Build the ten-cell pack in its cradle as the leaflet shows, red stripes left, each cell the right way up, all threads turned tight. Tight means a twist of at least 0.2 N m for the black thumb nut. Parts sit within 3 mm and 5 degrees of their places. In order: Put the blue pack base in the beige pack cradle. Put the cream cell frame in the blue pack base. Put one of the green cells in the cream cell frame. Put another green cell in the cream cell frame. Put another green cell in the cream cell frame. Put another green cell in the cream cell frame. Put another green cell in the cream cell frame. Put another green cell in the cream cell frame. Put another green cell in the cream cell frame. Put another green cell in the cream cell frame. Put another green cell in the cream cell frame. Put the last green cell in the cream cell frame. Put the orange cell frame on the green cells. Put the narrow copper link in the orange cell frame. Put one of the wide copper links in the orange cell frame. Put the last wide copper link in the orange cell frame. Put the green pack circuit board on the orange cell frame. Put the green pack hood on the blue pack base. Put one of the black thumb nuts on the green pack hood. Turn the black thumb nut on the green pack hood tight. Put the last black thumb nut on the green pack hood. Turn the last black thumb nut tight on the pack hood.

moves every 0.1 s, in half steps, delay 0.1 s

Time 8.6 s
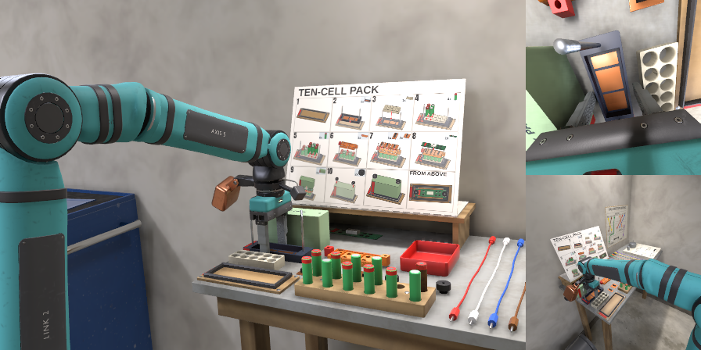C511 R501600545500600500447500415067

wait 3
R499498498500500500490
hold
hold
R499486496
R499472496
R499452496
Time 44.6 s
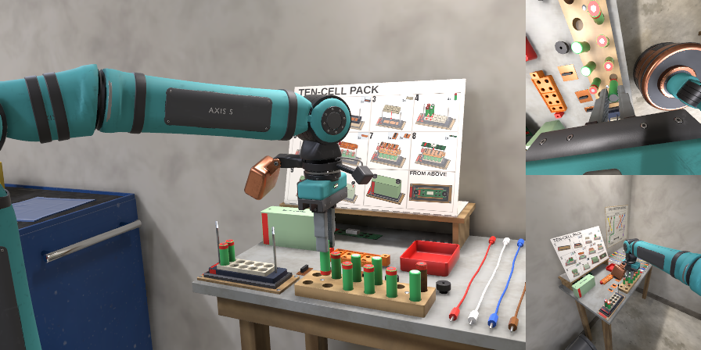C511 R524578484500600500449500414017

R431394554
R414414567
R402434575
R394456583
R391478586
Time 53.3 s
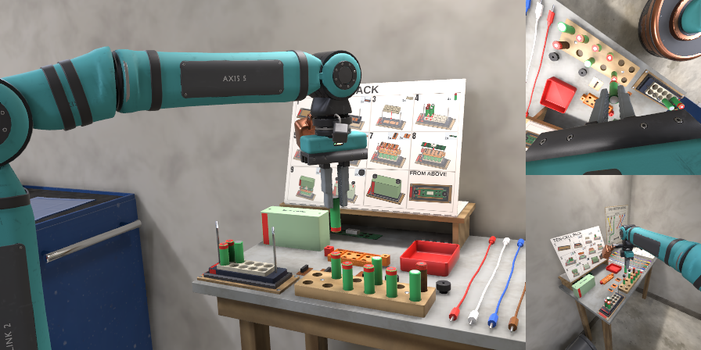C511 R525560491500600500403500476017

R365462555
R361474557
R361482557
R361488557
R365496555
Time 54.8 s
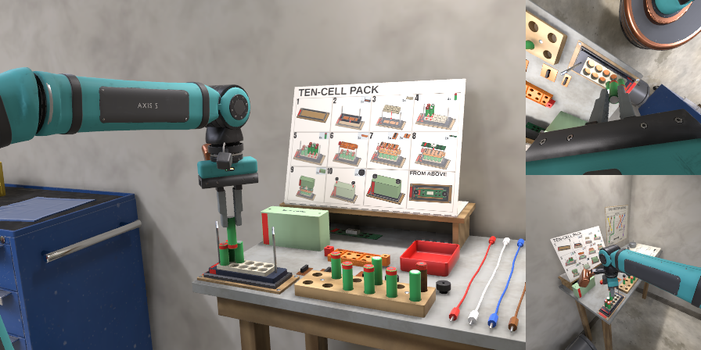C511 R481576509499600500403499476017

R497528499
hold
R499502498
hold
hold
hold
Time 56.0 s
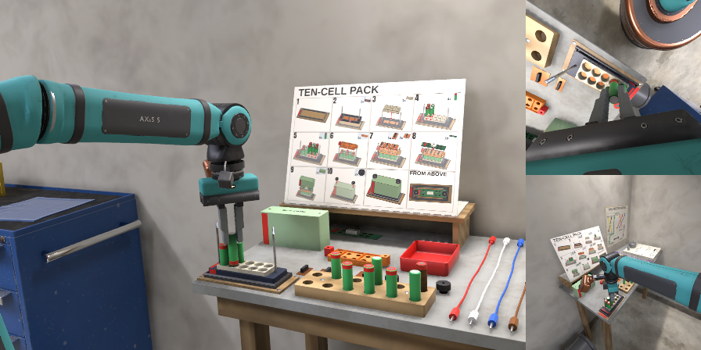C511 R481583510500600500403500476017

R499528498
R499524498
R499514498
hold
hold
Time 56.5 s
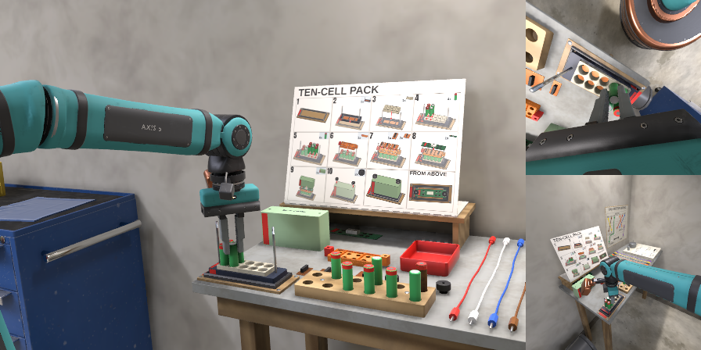C511 R481588510499600500403500476017

hold
R497498499500500500510
R497498499500500500506
hold
hold
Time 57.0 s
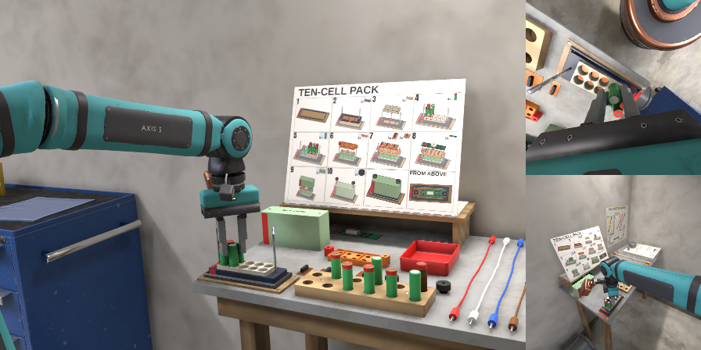C511 R480588510499600500403499476023

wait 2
R500486500
R500470500
R499442498
R505422496500498500500
R522414490500488500500
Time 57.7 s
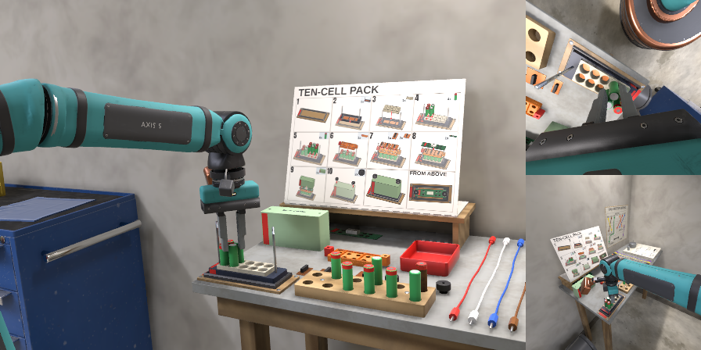C511 R481583510499600500403499475023

R544420481500476500500
R570436471500464500500
R591450464500456500503
R608466457499450498500
R620480455499450498500
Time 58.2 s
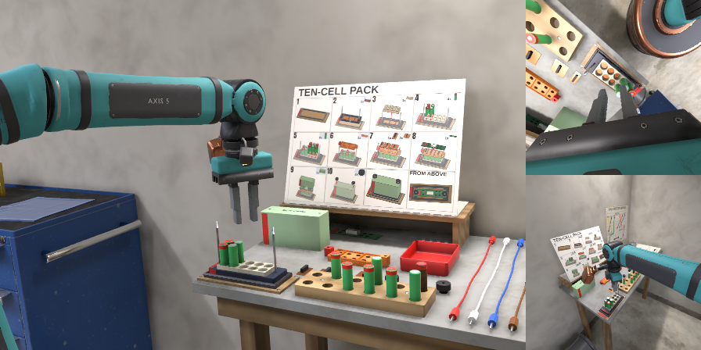C511 R492570506499600500410499457026

R625496451499448498500
R627508450499450498500
R623522452499448498500
R615534454499450498500
R598550461499454498500
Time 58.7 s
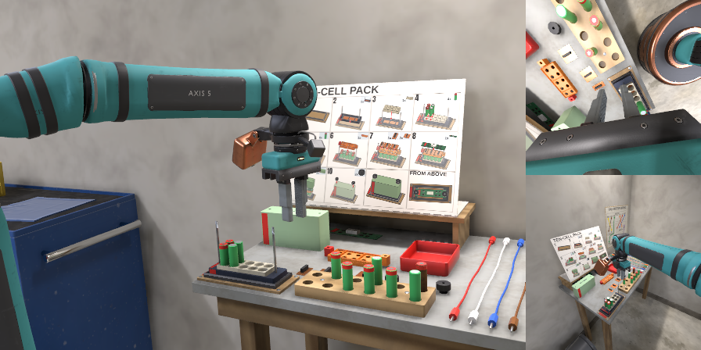C511 R514570498500600501428500431026

R580562468497460499500
R554562478497470499500
R531552486
R512534493500492500500
hold
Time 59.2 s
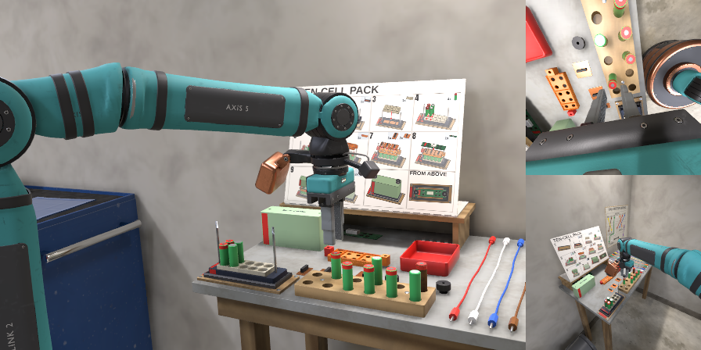C511 R530582492500600500448500415026

hold
hold
hold
R499502498
R499508498
R499516498
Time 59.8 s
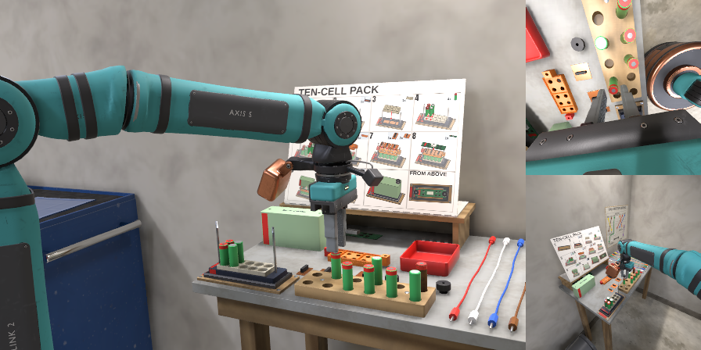C511 R530584492500600500449500414026

R499524498
R499526498
R500526500
R498518501
hold
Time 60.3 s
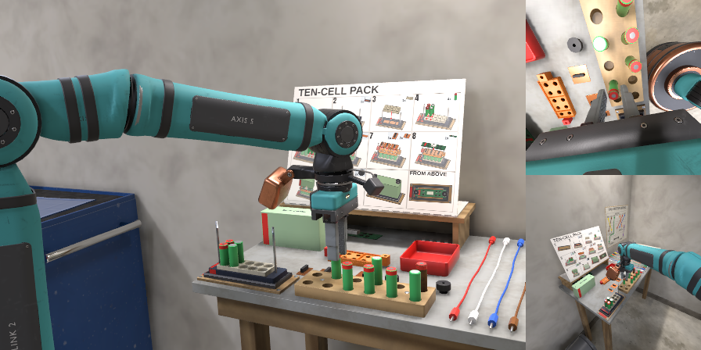C511 R530588492500600500449500414026

R497502499
hold
R499498498500500500487
hold
hold
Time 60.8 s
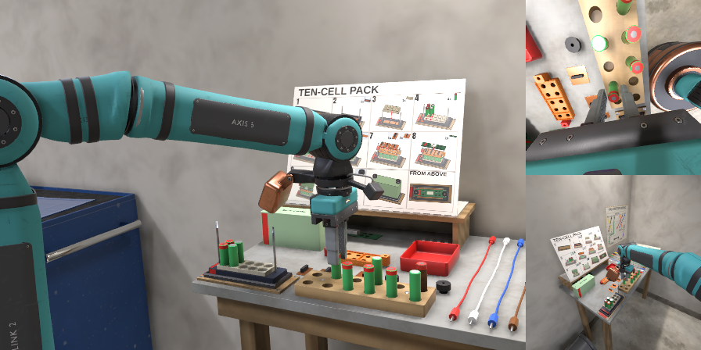C511 R530589492500600500449500414024

R497498499500500500493
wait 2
R498484501
R498466501
R496432501
R492402501
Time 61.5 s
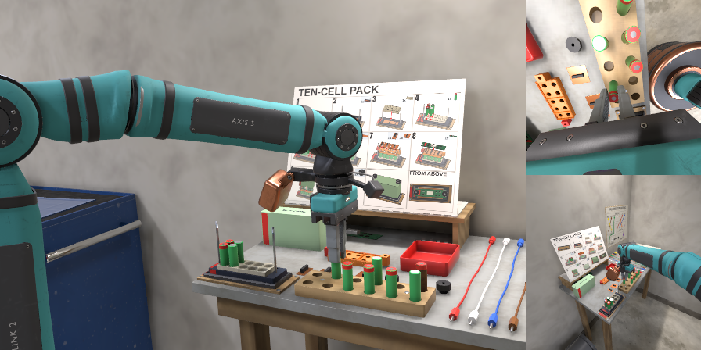C511 R530588492499600500449500414017

R478376508
R458368520
R434376534
R412392544
R391418552
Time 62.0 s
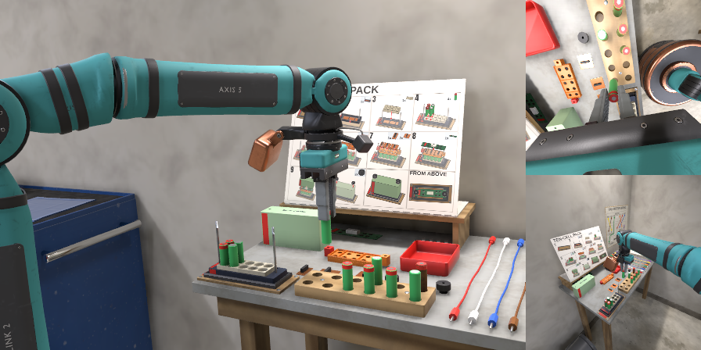C511 R525566494500600500449500414017

R377444559
R370478564
R368510565
R381548560
R397580550
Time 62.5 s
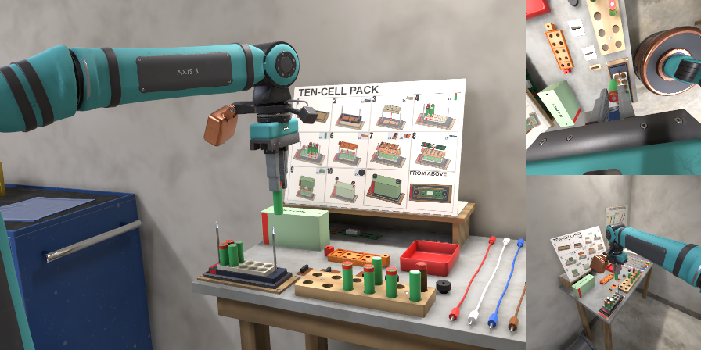C511 R502556506500600499448499414017

R429606533
R458618518
R481604507
R492576501
R496542500502500499500
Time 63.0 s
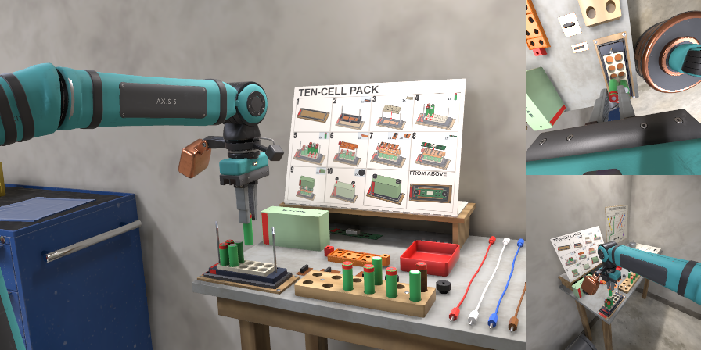C511 R489575512499600499448499414017

R497520499
hold
hold
hold
hold
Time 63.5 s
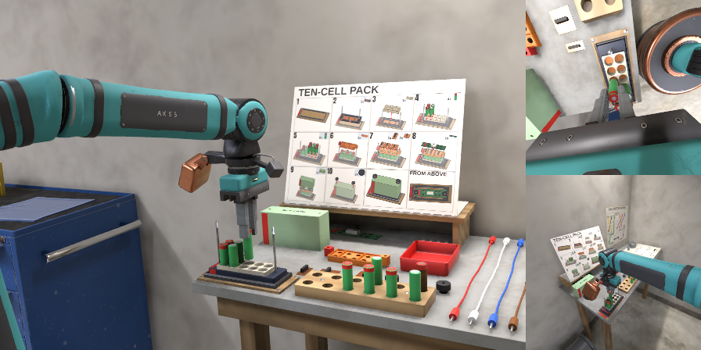C511 R489581513500600500448500414017

R499502498
R499508498
R499514498
R497518499
R497524499
R497528499
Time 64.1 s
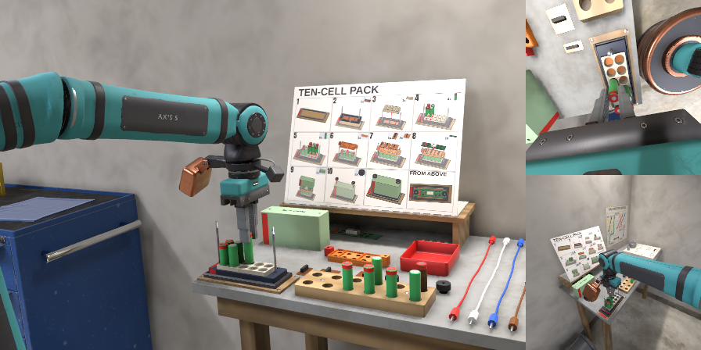C511 R488584512500600500448500414017

R499528498
R499524498
R499516498
hold
hold
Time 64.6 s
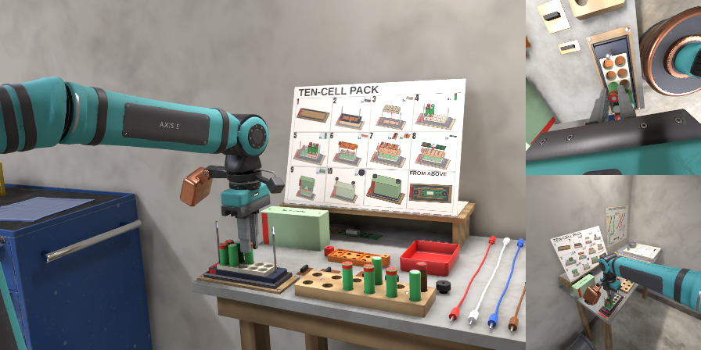C511 R489588512500600500448500414017

R497500499
hold
hold
R497500499500500500510
R497500499500500500506
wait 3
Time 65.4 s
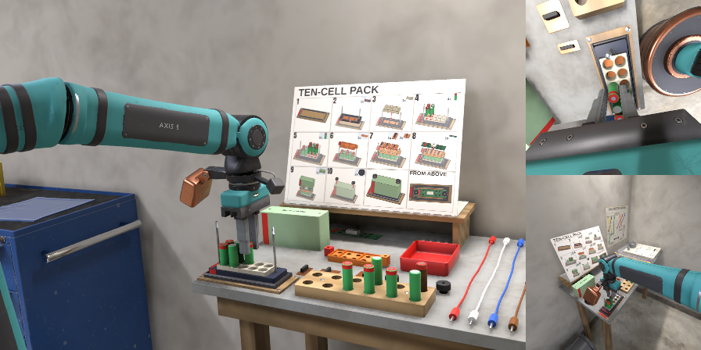C511 R488589512500600500448500414023

hold
R499484498
R499466498
R504436494500502500500
R511410489500506500500
R530398472500518500500
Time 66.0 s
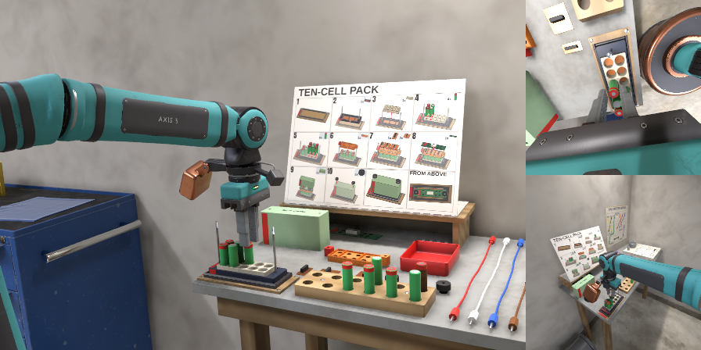C511 R489581512500600500448500415023

R550400456500532500500
R574416436500544500500
R591434423500548500503
R604456412499550498500
R610474407497550499500
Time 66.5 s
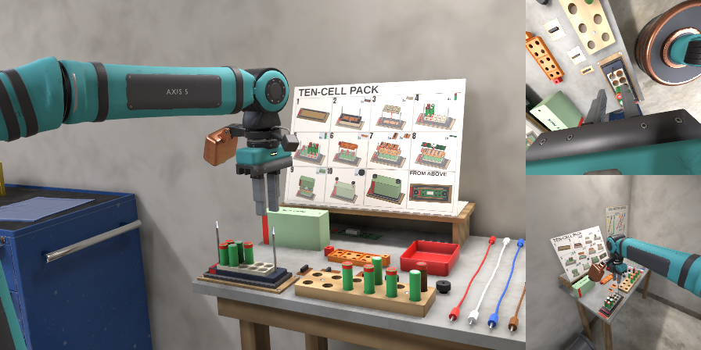C511 R501566502499600501430500429026

R613494404497552499500
R613512404499552498500
R607532408499552498500
R597550416499550498500
R579570432497544499500
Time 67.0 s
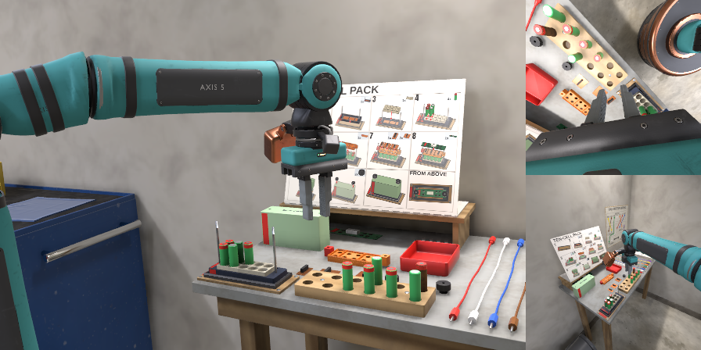C511 R525568483499600501408500460026

R561586447497536499500
R537582467
R519568482
R505540492
hold
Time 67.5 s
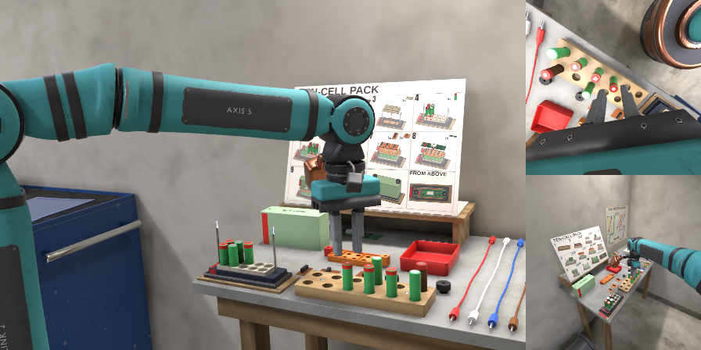C511 R533582477499600500403499475026

hold
hold
hold
R498502501
R498508501
R497518499
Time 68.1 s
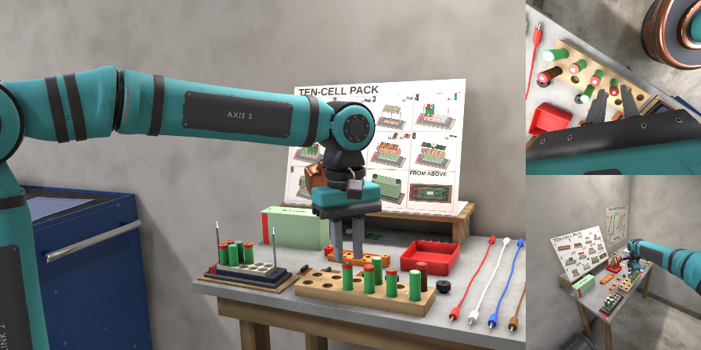C511 R533584477500600500403500475026

R497526499
R497528499
R500526500
R500518500
hold
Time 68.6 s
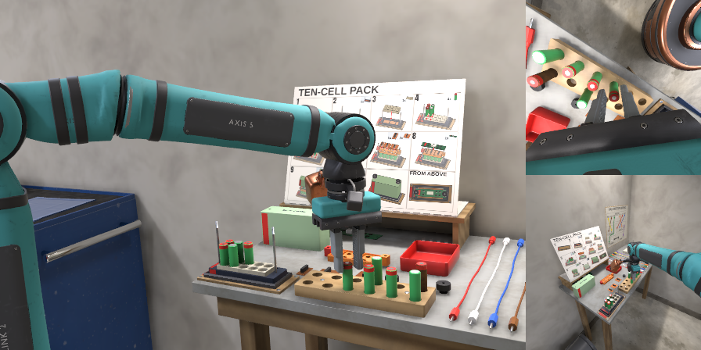C511 R533588477500600500403500475026

hold
hold
R497498499500500500487
hold
hold
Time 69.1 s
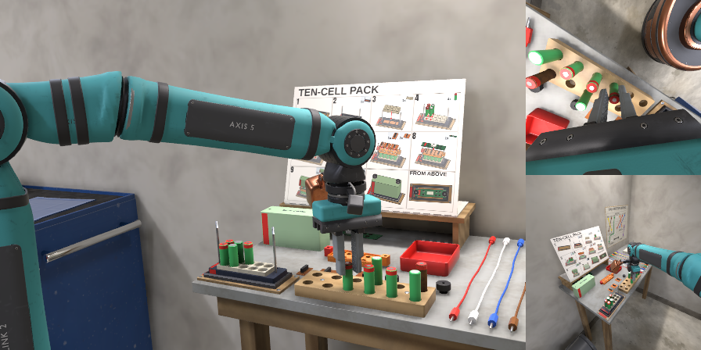C511 R533589476500600500403500475017

R497498499502500499493
hold
hold
hold
R498484501
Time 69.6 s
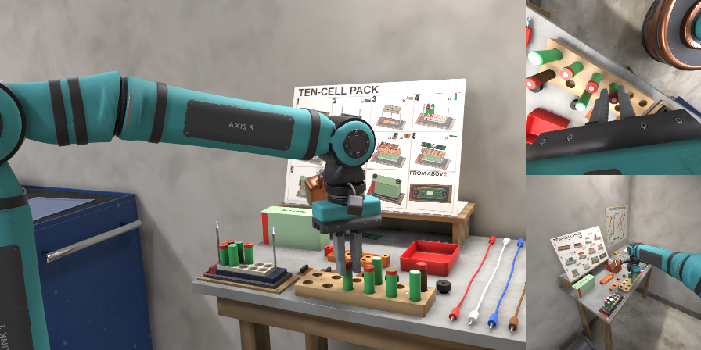C511 R533590476500600500403500475017

R498468501
R494436502
R488408507
R470388518
R449382530
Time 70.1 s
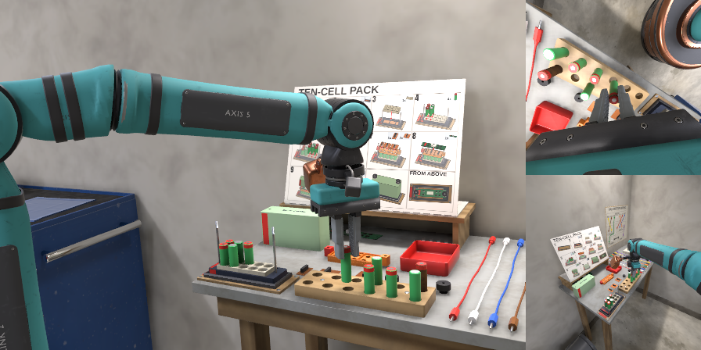C511 R532578478500600500403500475017

R427390545
R410402555
R396420565
R389434570
R383450574
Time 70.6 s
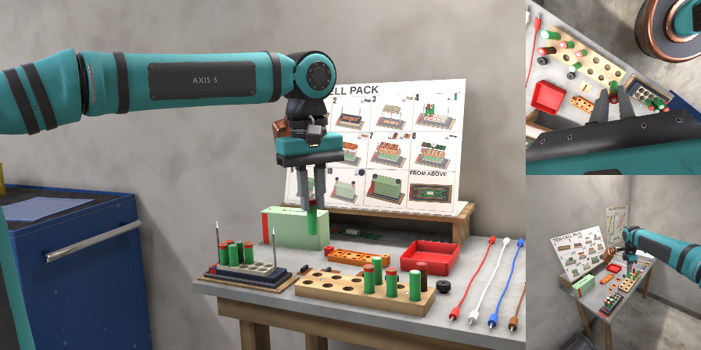C511 R515559488501600500403500475017

R379462576
R377476576501502502500
R380488573
R396498563
R417510551
